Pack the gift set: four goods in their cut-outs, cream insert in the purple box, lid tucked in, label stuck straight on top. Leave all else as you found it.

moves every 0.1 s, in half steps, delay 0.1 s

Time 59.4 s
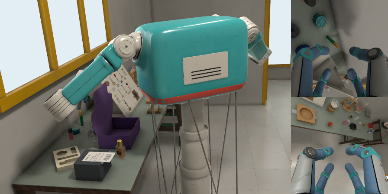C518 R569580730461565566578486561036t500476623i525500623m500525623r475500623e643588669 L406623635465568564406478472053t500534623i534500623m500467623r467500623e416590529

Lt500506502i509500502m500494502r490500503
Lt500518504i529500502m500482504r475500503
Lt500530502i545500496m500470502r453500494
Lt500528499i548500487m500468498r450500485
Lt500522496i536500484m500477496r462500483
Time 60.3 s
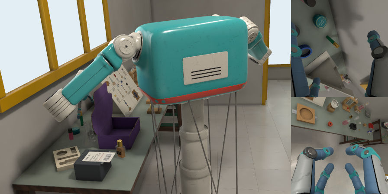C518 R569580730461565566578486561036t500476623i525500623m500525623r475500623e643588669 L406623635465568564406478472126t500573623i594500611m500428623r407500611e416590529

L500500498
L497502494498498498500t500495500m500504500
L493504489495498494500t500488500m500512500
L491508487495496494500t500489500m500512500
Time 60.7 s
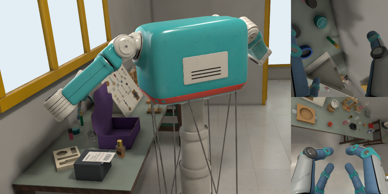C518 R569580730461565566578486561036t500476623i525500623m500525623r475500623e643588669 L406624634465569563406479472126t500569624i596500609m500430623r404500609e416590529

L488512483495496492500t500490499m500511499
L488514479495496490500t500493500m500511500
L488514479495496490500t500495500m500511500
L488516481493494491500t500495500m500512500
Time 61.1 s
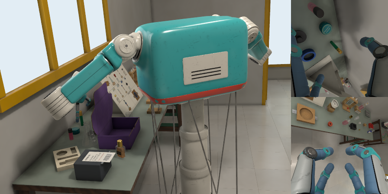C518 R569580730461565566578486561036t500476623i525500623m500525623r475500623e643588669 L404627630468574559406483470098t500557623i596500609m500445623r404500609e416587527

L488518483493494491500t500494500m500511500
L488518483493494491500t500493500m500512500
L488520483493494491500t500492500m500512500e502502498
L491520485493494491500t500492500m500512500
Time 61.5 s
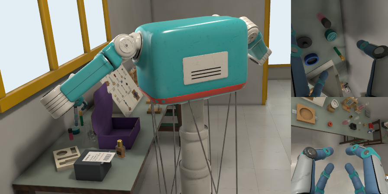C518 R569580730461565566578486561036t500476623i525500623m500525623r475500623e643588669 L401632626471579554407488466077t500549623i596500609m500459623r404500609e415585525

L491520487493494491500t500492500m500512500
L489520487493494491500t500490500m500507500
L489522487491494491500t500488500m500506500
L489522489491494491500t500488500m500504500
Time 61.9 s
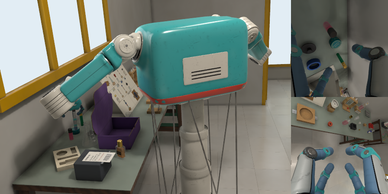C518 R569580730461565566578486561036t500476623i525500623m500525623r475500623e643588669 L399637623474584548408493462054t500538623i596500609m500471623r404500609e415586525

L489524489491494489500t500498499m500504499
L489524491491494489500t500495498i499500501m500510497r501500501
L489520491493494491500t500498500i500500499m500501500r500500499
L491514493493494493500t500493499i499500500m500506498r501500500
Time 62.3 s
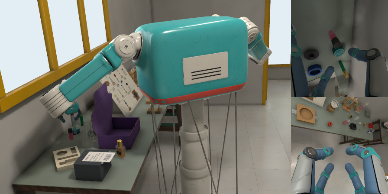C518 R569580730461565566578486561036t500476623i525500623m500525623r475500623e643588669 L397642621479588542409498458039t500530622i596500609m500478622r405500609e414585527

L495510494495496494500t500491497i497500502m500510496r502500502
L498506496498498496500t500501500i502500498m500498500r498500498
L498502498t500501501i503500497m500493502
Lt500502502i504500497
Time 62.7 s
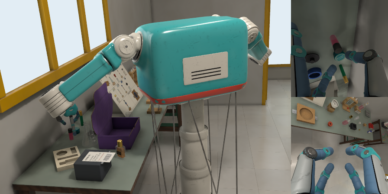C518 R569580730461565566578486561036t500476623i525500623m500525623r475500623e643588669 L396645620481590538410500456031t500525621i591500613m500481621r407500612e413586528

Lt500500501
Lm500498501
Li503500497
L500502500
L500508500i503500497
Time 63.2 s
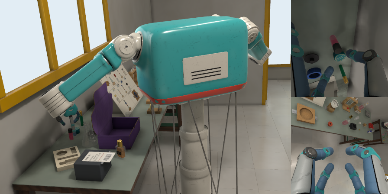C518 R569580730461565566578486561036t500476623i525500623m500525623r475500623e643588669 L395645620481590538410500456038t500526623i594500611m500474623r407500612e413586528

L498516502i502500498
L496522504
L497528506
L497532506i502500498
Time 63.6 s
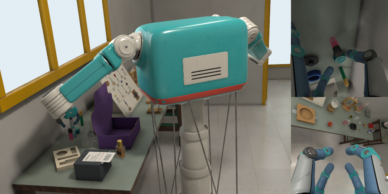C518 R569580730461565566578486561036t500476623i525500623m500525623r475500623e643588669 L395649620481590539410500456039t500526623i593500611m500474623r407500611e414587530

L497530506
L496526504498500498500i502500498
L498518502i504500496
L498510502500500500500
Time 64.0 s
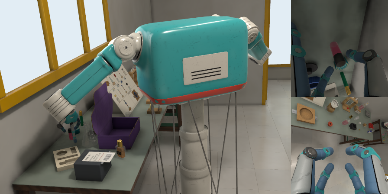C518 R569580730461565566578486561036t500476623i525500623m500525623r475500623e643588669 L394656622482591538410500456039t500526623i592500612m500474623r407500611e415591532

hold
hold
L502498498t500496500m500504500
Lm500505500
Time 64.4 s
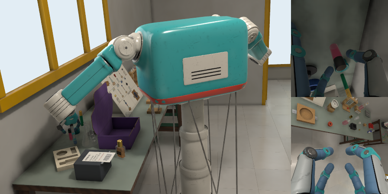C518 R569580730461565566578486561036t500476623i525500623m500525623r475500623e643588669 L394657622482591538410500456038t500526623i592500612m500474623r407500611e415592533

Lt500495500m500505500
Lt500495500m500505500
Lt500496500m500505500
Lt500495500m500505500
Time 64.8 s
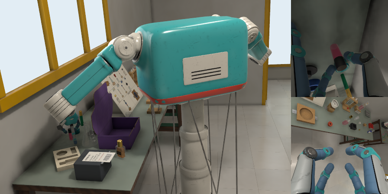C518 R569580730461565566578486561036t500476623i525500623m500525623r475500623e643588669 L394657622482591538410500456026t500519623i592500612m500480623r407500611e415592533

Lt500495500m500506500
Lt500495500m500506500
Lt500495500m500506500
Lt500497498i504500497m500507497
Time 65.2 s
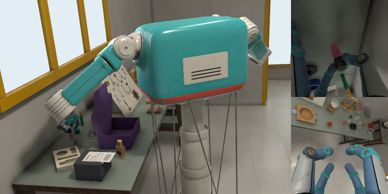C518 R569580730461565566578486561036t500476623i525500623m500525623r475500623e643588669 L394657622482591538410500456017t500515624i592500612m500484624r407500611e415592533

Lt500493495i501500499m500513492r499500499
Lt500489493i498500502m500518489r502500502
Li495500504m500515491r505500504
Lt500488494i495500504m500515492r505500504
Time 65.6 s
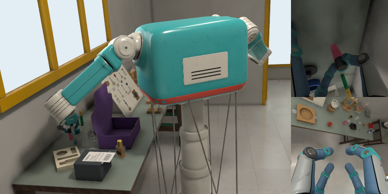C518 R569580730461565566578486561036t500476623i525500623m500525623r475500623e643588669 L394657622482591538410500456015t500515623i592500612m500487623r409500613e415592533

Li495500504r505500503
Li495500504r504500503
hold
Lr504500502
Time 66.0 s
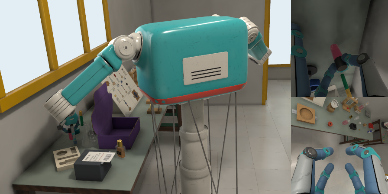C518 R569580730461565566578486561036t500476623i525500623m500525623r475500623e643588669 L394657622482591538410500456015t500515623i587500616m500486623r414500617e415592533

L500492498r501500501
L500484498e502498498
L502472496r502500501
L505462491498500500500r501500501
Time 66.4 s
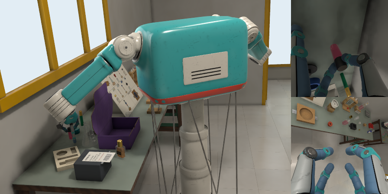C518 R569580730461565566578486561036t500476623i525500623m500525623r475500623e643588669 L394655622482591538410500456015t500515623i585500617m500486623r415500618e415591532

L508452477492502499500
L512448461484504495500r501500500
L522456438473504492500r499500500
L527468419467504489500r500500499
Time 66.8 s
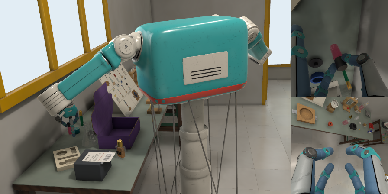C518 R569580730461565566578486561036t500476623i525500623m500525623r475500623e643588669 L396646615484594530409498458015t500515623i585500617m500486623r418500619e412584529

L528488409461506486500r502500501e488450479
L528506407458506482500
L523520420460504480500r505500502
L516526434464504481500
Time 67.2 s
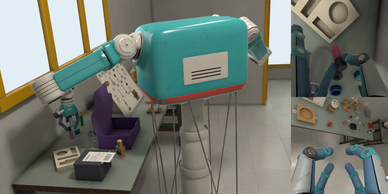C518 R569580730461565566578486561036t500476623i525500623m500525623r475500623e643588669 L403644595496600502408497462015t500515623i585500617m500486623r419500620e409573525

L510522455475504486500
L506514473483502491500r503500501
L503506488
L502500496498500498500
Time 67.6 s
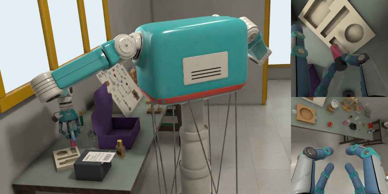C518 R569580730461565566578486561036t500476623i525500623m500525623r475500623e643588669 L405649587505599485407499464015t500515623i585500617m500486623r423500621e408572527

hold
L500498500
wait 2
L500502496
L499510494500502502500
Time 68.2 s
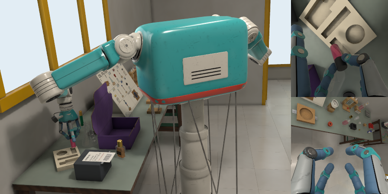C518 R569580730461565566578486561036t500476623i525500623m500525623r475500623e643588669 L405649586506599484407500464015t500515623i585500617m500486623r425500621e408572527

L499516492
L499520494
L500520496
L498518500502500502500
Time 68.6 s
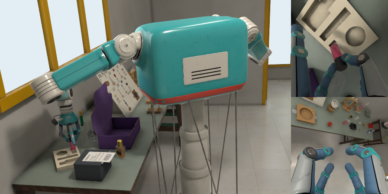C518 R569580730461565566578486561036t500476623i525500623m500525623r475500623e643588669 L405653585505599484406499465015t500515623i585500617m500486623r425500621e409573527

L497514506508500503500
L495512511515500507500
L495510514519500508500
L495512514521500508500
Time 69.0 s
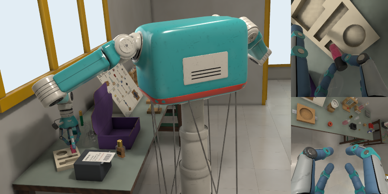C518 R569580730461565566578486561036t500476623i525500623m500525623r475500623e643588669 L404656586502599490406499465015t500515623i585500617m500486623r425500622e410575526

L493514513521500508500
L495516511517500507500
L499512506506500501500
L500508500494500497500
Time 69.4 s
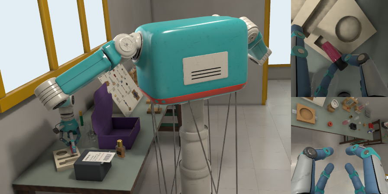C518 R569580730461565566578486561036t500476623i525500623m500525623r475500623e643588669 L402660590497600504406498465015t500514623i585500617m500486623r425500622e413578522

L502506496483500493500
L501504494479500492500
L501500494481500494500
L502500496488500495500
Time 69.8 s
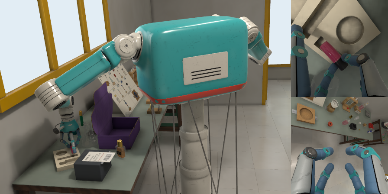C518 R569580730461565566578486561036t500476623i525500623m500525623r475500623e643588669 L403661589501600494406499465015t500514623i585500617m500486623r425500622e411579527

hold
hold
hold
L500498498498500500500
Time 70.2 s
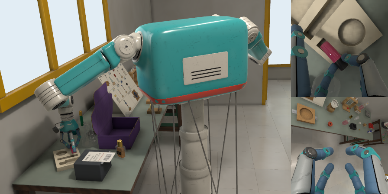C518 R569580730461565566578486561036t500476623i525500623m500525623r475500623e643588669 L403661589503599489406499465015t500514623i585500617m500486623r425500622e410580529

L502498496496500498500
L501498494492500497500
L501498494489500495500
L501500494489498495500
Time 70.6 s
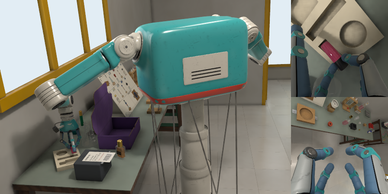C518 R569580730461565566578486561036t500476623i525500623m500525623r475500623e643588669 L403661588504599485406499465015t500514623i585500617m500486623r425500622e410580530

L503502492491498495500
L503500492
L502500496t500491496m500511495
Lt500497499m500504499
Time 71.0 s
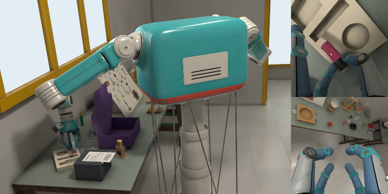C518 R569580730461565566578486561036t500476623i525500623m500525623r475500623e643588669 L404662586508597479407500464015t500514623i585500617m500486623r425500622e409581532

Lt500501500m500499500
Lt500502500m500498500
Lt500503500m500497500
Lt500504500m500496500
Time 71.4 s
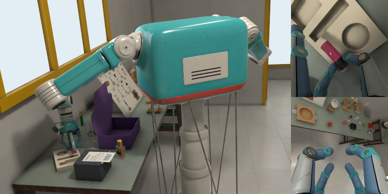C518 R569580730461565566578486561036t500476623i525500623m500525623r475500623e643588669 L404662586508597479407500464018t500517623i585500617m500485623r425500622e409581532

Lt500504500i501500499m500495500r497500499
Lm500495500
Lt500503500r498500499
Lm500499500
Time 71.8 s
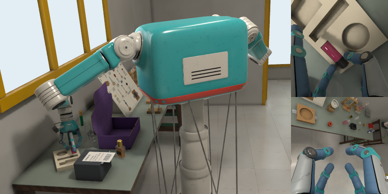C518 R569580730461565566578486561036t500476623i525500623m500525623r475500623e643588669 L404662586508598479407500464026t500520623i585500617m500481623r422500621e409581532

hold
hold
hold
hold
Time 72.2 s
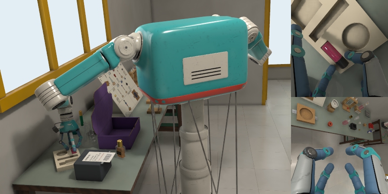C518 R569580730461565566578486561036t500476623i525500623m500525623r475500623e643588669 L404662586508598479407500464028t500522623i586500617m500480623r422500620e409581532

Lt500499500
hold
hold
L500490498
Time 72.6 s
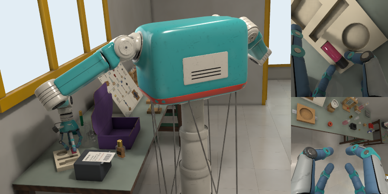C518 R569580730461565566578486561036t500476623i525500623m500525623r475500623e643588669 L404662586508598479407500464028t500521623i586500617m500480623r422500620e409581532

L500482498e502498496
L500468500500500502500t500499500i504500497r492500496
L502456502504500504500t500503500i507500495m500496500r487500493
L501444508511500511500i508500494r487500492
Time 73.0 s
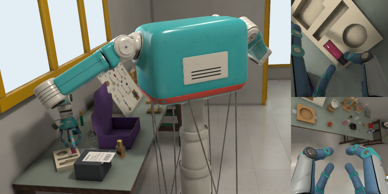C518 R569580730461565566578486561036t500476623i525500623m500525623r475500623e643588669 L404657587507598480407499464027t500520623i588500615m500480623r418500619e409579531

L501438514520500518500i506500495r490500493
L500438524533502529500i504500497r493500495
L499440536544502538500
L497438551550500540500i502500498r498500498e528500455
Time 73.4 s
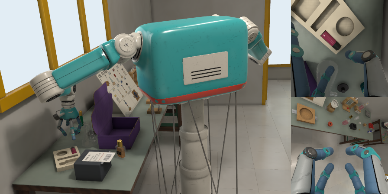C518 R569580730461565566578486561036t500476623i525500623m500525623r475500623e643588669 L403645591489599499407490464034t500524623i594500610m500476623r406500610e409571525

L492438565552500537500r498500498e531524465
L489440579549500530500
L488446593544502520500r497500497
L494458607537502507500
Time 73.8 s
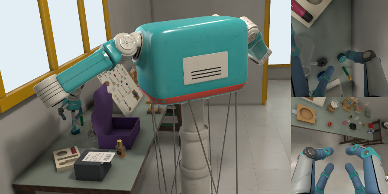C518 R569580730461564566578486561036t500476623i525500623m500525623r475500623e643588669 L401632608466588534411481458034t500524623i596500609m500476623r406500611e414573518

L502472614530502497500
L511488620523504492500r497500497e488564583
L519506619519504490500
L519524617511502489500
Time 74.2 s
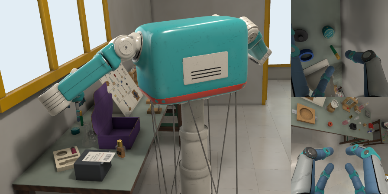C518 R569580730461565566578486561036t500476623i525500623m500525623r475500623e643588669 L402628634469579552410492457034t500524623i596500609m500476623r406500610e412585532

L512536611505500489500
L499540597503500494500
L491540577502500496500
L489530551502498498500
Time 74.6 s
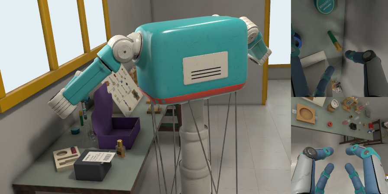C518 R569580730461565566578486561036t500476623i525500623m500525623r475500623e643588669 L403636657474579556409500457034t500524623i596500609m500476623r406500610e412597553

L489520531
L493508513
L498500502500500502500
hold
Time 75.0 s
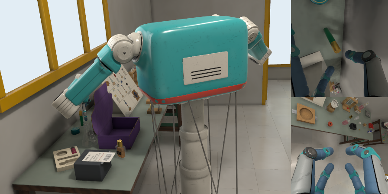C518 R569580730461565566578486561036t500476623i525500623m500525623r475500623e643588669 L401640663473579556410500457034t500524623i596500609m500476623r406500610e413599561

hold
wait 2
L500502500
L498508500
L498514504
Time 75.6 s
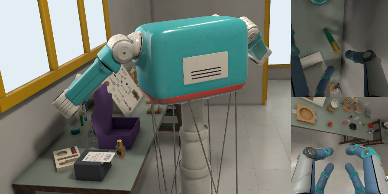C518 R569580730461565566578486561036t500476623i525500623m500525623r475500623e643588669 L401641663473578556410500457034t500524623i596500609m500476623r406500610e414600561

L497522506
L495528507e513516509
L497530506
L497528506500500498500
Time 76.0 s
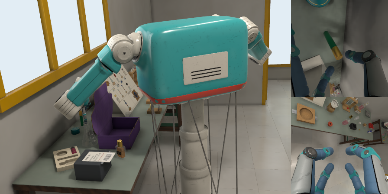C518 R569580730461565566578486561036t500476623i525500623m500525623r475500623e643588669 L401646664473579556410500457034t500524623i596500609m500476623r406500610e415602562

L497524506
L496518504
L498510502
hold
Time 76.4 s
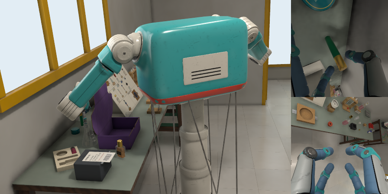C518 R569580730461565566578486561036t500476623i525500623m500525623r475500623e643588669 L400652666474579555410500457034t500524623i596500609m500476623r406500610e417604564

hold
Lt500497500m500503500r498500498
Lt500496500m500504500
Lm500504500
Lt500496500m500504500
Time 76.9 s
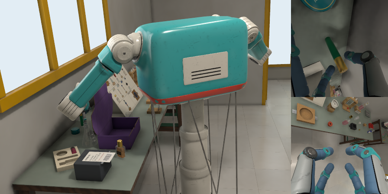C518 R569580730461565566578486561036t500476623i525500623m500525623r475500623e643588669 L400652666474579556410500457029t500521623i596500609m500479623r406500611e417604564

Lt500496500m500504500
Lt500496500m500504500
Lt500496500m500505500
Lt500496500m500505500
